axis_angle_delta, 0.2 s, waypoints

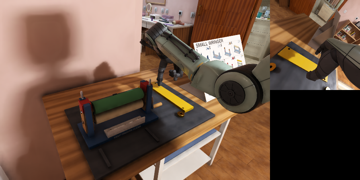R 725 -145 110, 5 0 -100, -1 -100 0, 55, tips 19 6 149, 20 106 150, 8 53 90, -13 49 80. Base. Camera 219 388 474, 71 -48 -51, -55 -84 2

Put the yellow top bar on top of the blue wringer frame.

position: 0.2 -1.0 -2.7; rotation: -0.24 0.97 0.00 2.5; thumb: 0.0 0.0 0.0; index: 0.0 0.0 0.0; middle: 0.0 0.0 -0.1; ring: 0.0 0.0 -0.1
base: 0.0 0.0 0.0
